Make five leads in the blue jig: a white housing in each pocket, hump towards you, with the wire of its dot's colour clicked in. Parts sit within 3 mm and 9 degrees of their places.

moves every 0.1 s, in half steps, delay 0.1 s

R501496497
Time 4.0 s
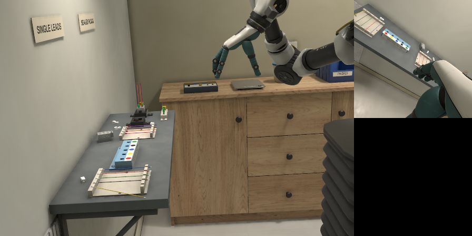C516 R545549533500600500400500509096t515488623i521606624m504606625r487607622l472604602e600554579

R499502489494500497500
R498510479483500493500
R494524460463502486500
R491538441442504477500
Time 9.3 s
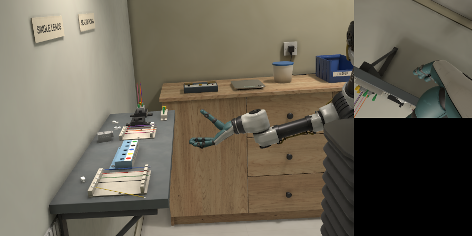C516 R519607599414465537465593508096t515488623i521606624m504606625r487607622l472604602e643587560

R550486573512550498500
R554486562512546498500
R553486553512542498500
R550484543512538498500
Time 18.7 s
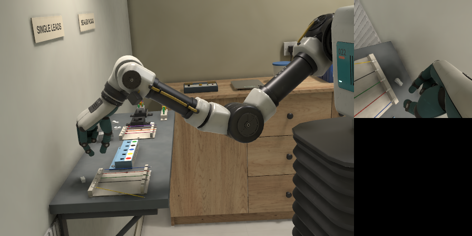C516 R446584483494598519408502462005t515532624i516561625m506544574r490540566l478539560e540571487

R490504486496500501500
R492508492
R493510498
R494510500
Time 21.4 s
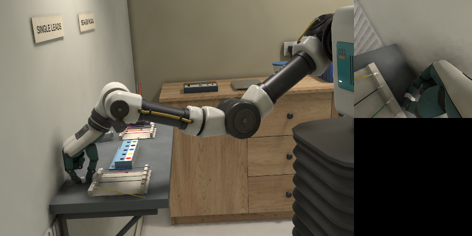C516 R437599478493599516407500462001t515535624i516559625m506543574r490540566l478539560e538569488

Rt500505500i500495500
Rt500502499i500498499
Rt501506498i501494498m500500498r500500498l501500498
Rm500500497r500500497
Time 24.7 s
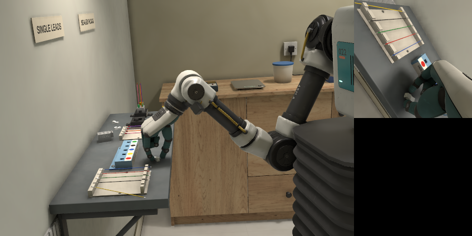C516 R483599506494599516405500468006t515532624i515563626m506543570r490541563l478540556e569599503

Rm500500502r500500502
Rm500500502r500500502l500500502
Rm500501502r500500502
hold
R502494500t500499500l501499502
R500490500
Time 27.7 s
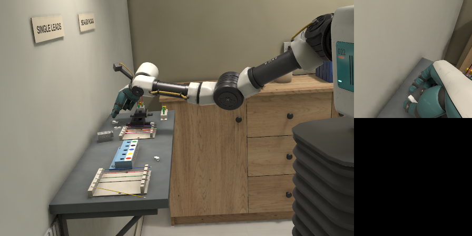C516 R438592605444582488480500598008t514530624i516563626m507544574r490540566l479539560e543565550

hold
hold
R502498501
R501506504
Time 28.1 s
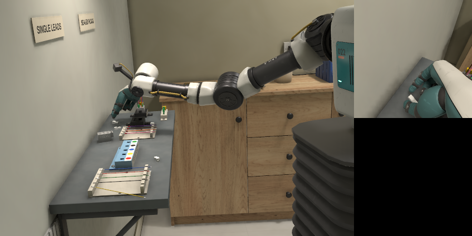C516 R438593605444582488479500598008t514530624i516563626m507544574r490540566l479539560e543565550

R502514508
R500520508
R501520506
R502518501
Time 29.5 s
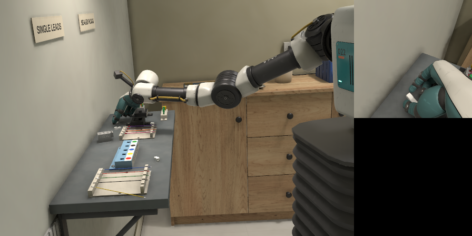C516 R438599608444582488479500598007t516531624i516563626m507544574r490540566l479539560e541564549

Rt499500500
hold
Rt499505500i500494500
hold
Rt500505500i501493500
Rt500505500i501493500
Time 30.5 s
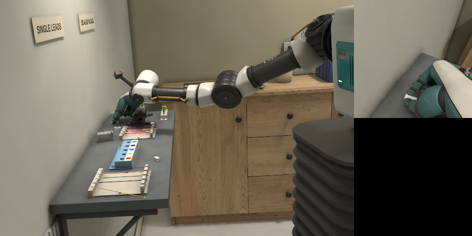C516 R438599608444582488479500598000t516534625i516555625m507544573r490540565l479539558e541564549

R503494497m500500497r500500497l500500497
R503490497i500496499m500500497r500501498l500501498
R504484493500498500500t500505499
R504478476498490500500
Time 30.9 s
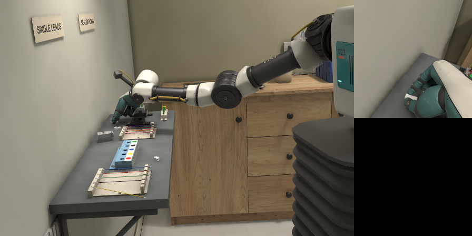C516 R438599607444582488479500598000t515535624i516556626m507544569r490540562l479540555e542564549

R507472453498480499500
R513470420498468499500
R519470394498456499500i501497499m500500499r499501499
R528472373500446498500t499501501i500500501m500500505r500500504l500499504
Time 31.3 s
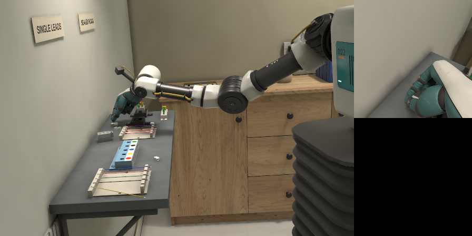C516 R440594593448582476460502592000t516539624i517552625m507544569r490541561l478540555e549571552

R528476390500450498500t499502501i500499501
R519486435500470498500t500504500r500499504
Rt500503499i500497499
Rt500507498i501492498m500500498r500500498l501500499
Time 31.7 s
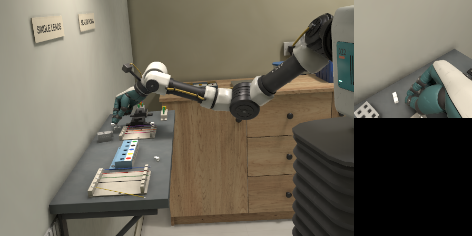C516 R443591578456583465441502581000t515540625i516552626m507544574r490540566l478539559e555575555

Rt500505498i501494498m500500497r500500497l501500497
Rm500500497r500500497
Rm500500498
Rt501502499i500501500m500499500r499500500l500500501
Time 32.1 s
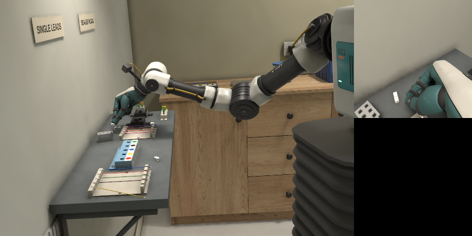C516 R443591579456583465441502581000t514539625i517549625m507544570r490540563l479539556e555575555

Rt501495500i499509501m500500503r500500502l500500502
Rt500492500i498513501m500500504
Rt500494500r500500502l500500502
Rr500500502
Ri500503499
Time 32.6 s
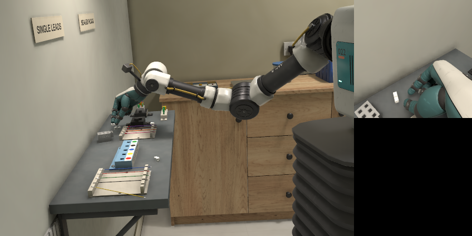C516 R443592579456583465441503581005t515532625i515560626m507544574r490540565l479539559e555575555

hold
hold
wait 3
R501496496508490498500t500501500
R500494494516478496500
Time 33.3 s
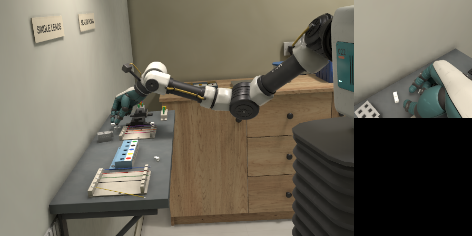C516 R443592579456583465440502580006t515531625i516562625m507544574r490540566l479539559e555575555

R498492492529460493500
R496492491539442490500
R495492489549428490500
R495494487553420491500
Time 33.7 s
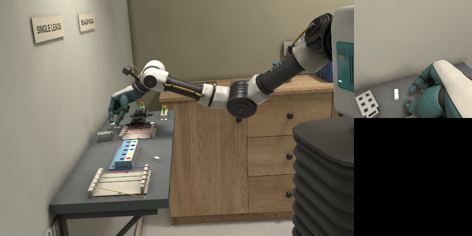C516 R443592577471592472419492558006t515532625i516562625m507544574r490540566l479539559e551572555

R495494487556416494500
R495494487557414498500
R497496486556414501500
R497498486555412505500
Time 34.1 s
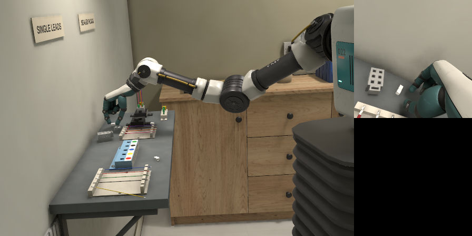C516 R442591576483599497401483499006t515532625i516562625m507544574r490540566l479539559e546567553

R497498488553412507500
R496500491552412512500
R496500491549418515500
R498500492543426516500
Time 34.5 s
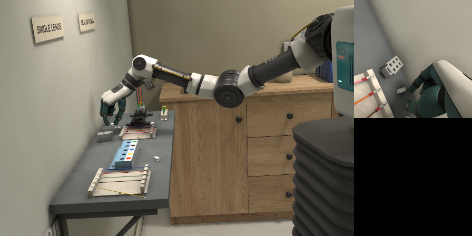C516 R440592575473594520421490439006t515532625i516562625m507544574r490540566l479539559e543562552

R500498494532444513500
R501496496520464507500
R501496498511480503500
R501496498
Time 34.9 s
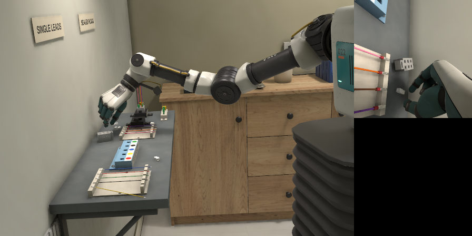C516 R438592575458587526447499415006t515532625i516562625m507544574r490540566l479539559e541560552

hold
hold
hold
R503500495
R500506492
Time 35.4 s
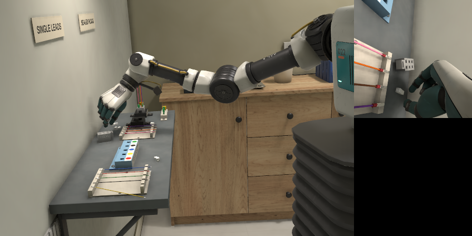C516 R438593574457587526449500414006t515532625i516562625m507544574r490540566l479539559e541560552

R499516488
R497520486
R498522490
R500518492500500502500
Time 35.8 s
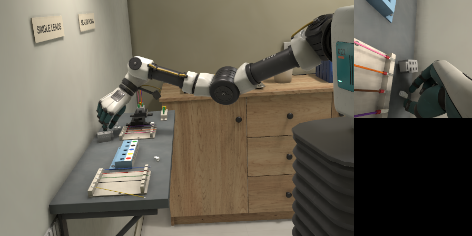C516 R437597573457587526449500414006t515532625i516562625m507544574r490540566l479539559e540561550

R503512495
R503506497
hold
hold
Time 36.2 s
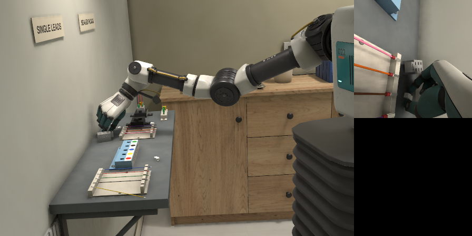C516 R437599572457586526449500414006t515532625i516562625m507544574r490540566l479539559e540562550

hold
Rt500505500i500496500
R504496499
Rt500505500i500496500
Rt500505500i501496500
R503496497t500502499i500498499
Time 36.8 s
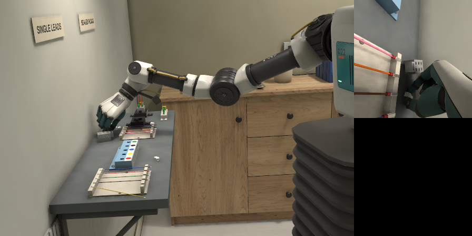C516 R437599572457586526449500414000t515536625i516559626m507544574r490540566l479539559e540561550

Rt501506498i501495498m500500498r500501498l500500498
Rm500500497r500500497
Ri501494498m500500497r500500497l501500497
Rm500500497r500500497
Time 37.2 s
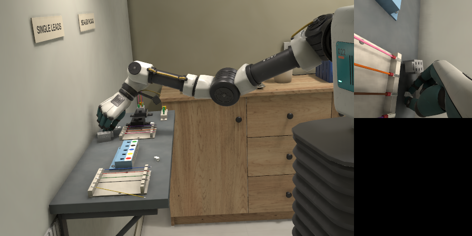C516 R437599572457586526449500414000t515538624i516558625m507544572r490540564l478539558e540562550

R504490499m500500497r500500497l501501498
R507482494i501495499m500500497l500501498
R514470488503502497500t500506498m500500497r500501498
R527466477509506494500
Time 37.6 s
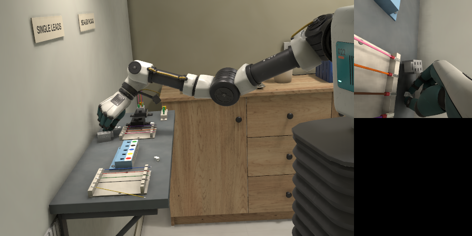C516 R437598572457586526449500414000t515537624i516558625m507544568r490540561l479540555e541563550

R540460463513510495500
R553464450515514494500m500500499r499501499l500500499
R565472438514518497500
R575482430512520497500
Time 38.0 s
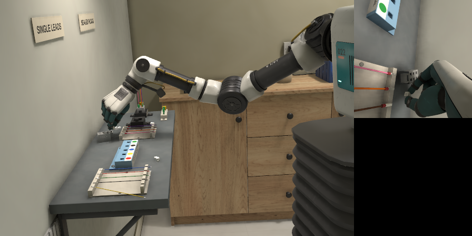C516 R446591565463585537442510419000t515538624i516558626m507544567r490541560l478540554e550573551

R587496421508524500500
R598506414503528503500
R607514416495528505500
R612518419487528507500
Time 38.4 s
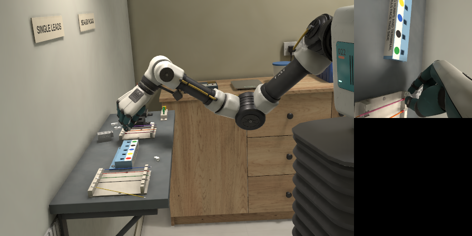C516 R463591550469583546429512430000t515538624i516558626m507544566r490542559l478540554e564588547

R600520432485526508500
R583522446485522508500
R555522464489514505500
R532522478492508502500
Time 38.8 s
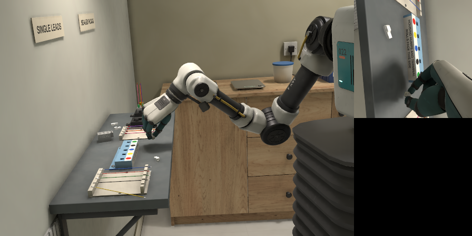C516 R482596538471586543418502442000t515538624i516558626m507544566r490542559l478540554e579597543

R514514490
R505508497t501505499i500494498
hold
R501500498
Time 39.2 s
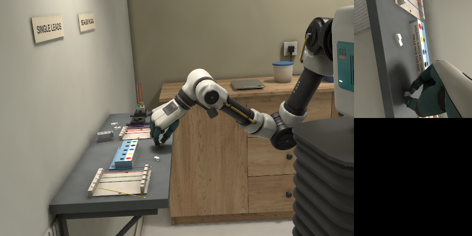C516 R485599536472586542417500444000t515538624i516558625m507544566r490542559l478540554e582599542

hold
hold
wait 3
R500496498
hold
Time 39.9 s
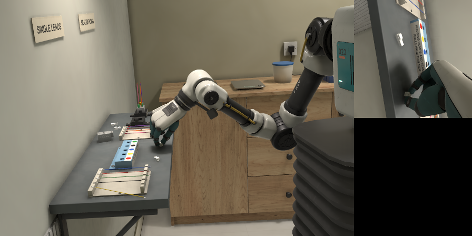C516 R485599536472587542417500444000t515538625i516558625m507544566r490542559l478540554e582599542

hold
hold
Rt501503499i501496499
Rt500501500i500499500
Rt500498500i500502500
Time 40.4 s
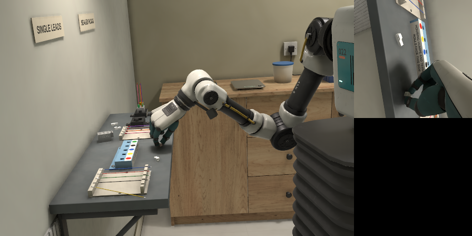C516 R484599536472587542417500444000t515537625i516558625m507544566r490542559l478540554e582599542

Rt500496500i500504500
Rt500496500i499504500
Rt500496500i499502500m500500501r500500501l500500501
Rm500500502r500499503l501499502
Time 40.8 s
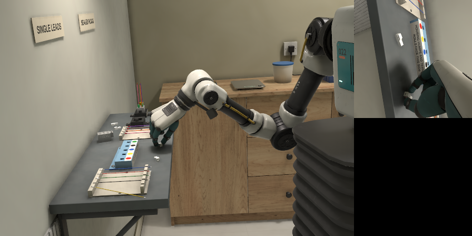C516 R484599536472587542417500444005t515533625i515562626m507544566r490542559l478540554e582599542

Rm499501504r500498503l501499504
Rr500498503l501499504
Rm500500502r500500502
Rm500500502r500500502l500500502
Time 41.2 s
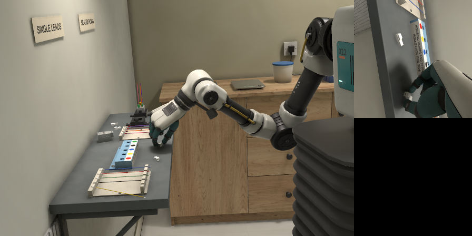C516 R484599536472587542417500444006t515532625i515562626m506545570r490540564l479539558e582599542

Rm500500502r500500502
Rm500500502r500500502
Rm500500502
R502494500
R500488502m500499501
R497478513500504502500m500499501
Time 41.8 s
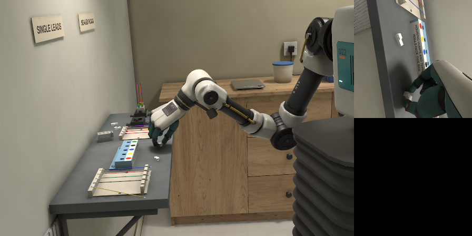C516 R484598536472587542417500444006t515532625i515562626m506544573r490540566l479539559e581598542

R491468531503510505500
R484464560508516506500
R479464588510520506500
R476470611512526505500
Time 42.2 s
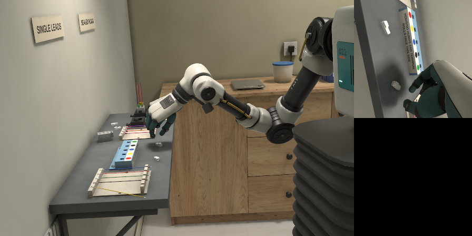C516 R481593547473584548412500452006t515532625i515562626m506544574r490540566l479539559e579593552

R477480623511530503500
R481490630509530502500
R486496633504530501500
R492502626500530502500
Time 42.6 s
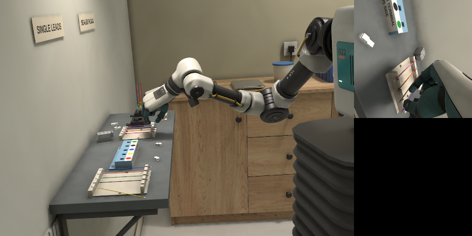C516 R477591574483581556404501471006t515532625i515562626m506544574r490540566l479539559e580579569

R497504612498526500500
R501504586498520500500
R501502555498514500500
R502500526
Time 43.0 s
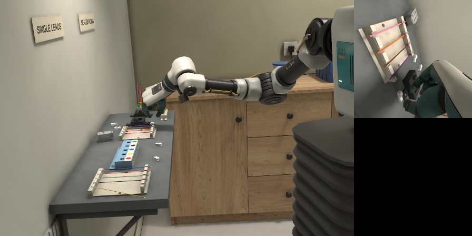C516 R477592592492582557401500485006t515532625i515562626m506544574r490540566l479539559e582570577

R502498510
hold
R502496500
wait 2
R497500497500502500500
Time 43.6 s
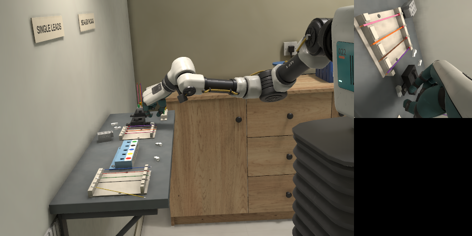C516 R477593594492582557401500486006t515532625i515562626m506544574r490540566l479539559e582569578

R493506496
R488516495
R489522497
R493524496
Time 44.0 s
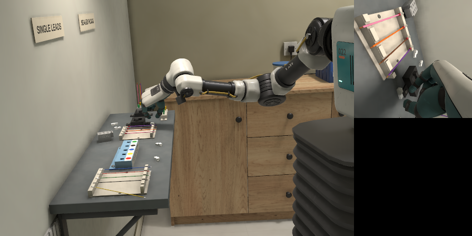C516 R475595593493582557401500487006t515532625i515562626m506544574r490540566l479539559e579574573

R497520497
R500512498
hold
R502500500
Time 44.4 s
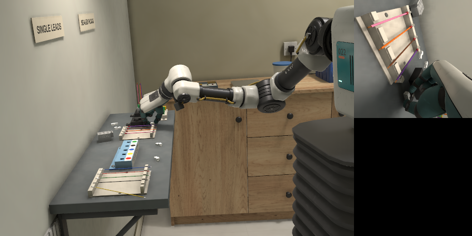C516 R474599593493582557401500487006t515532625i515562626m506544574r490540566l479539559e579577571

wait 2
R501496498
hold
Rt500506500i501495500
hold
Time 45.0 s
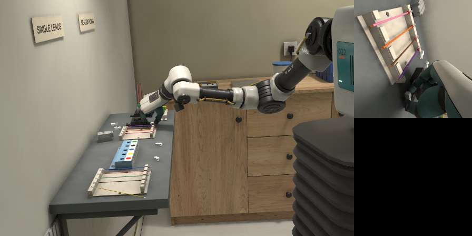C516 R474600593493582557401500487004t515533625i515561626m506543574r490540566l479539559e579577571

R501498498t500506500i501494500
Rt500506500i501494500
Rt500504498i500496498
Rt501506497i501494497m500500497r500500497l500500498
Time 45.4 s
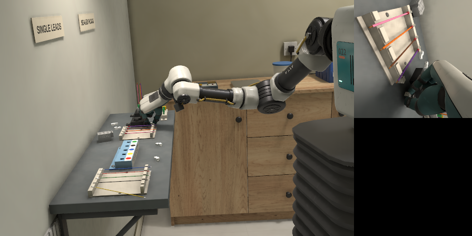C516 R474599593492582557401500487000t515537625i516558626m506544574r490540566l479539559e579577571

Rt501506497l501500497
R504498499t501505498m500500497r500500497
R504496499m500500497r500500497l501501498
R504492499m500500497l500500498
